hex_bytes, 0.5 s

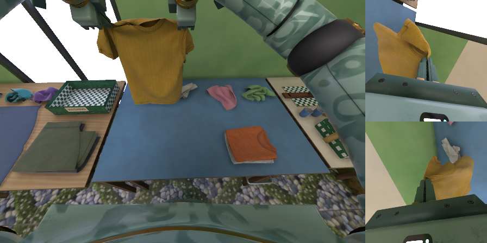R 6 139 505, -3 67 74, 3 74 -67, 2. L -250 135 499, -3 66 75, -3 -75 66, 2. Base. Head 0 54. Camera 1369, 0 81 58, 100 0 0

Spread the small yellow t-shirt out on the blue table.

861865A49855803803FFF800795A4B7B17F7804FFF800800800800800
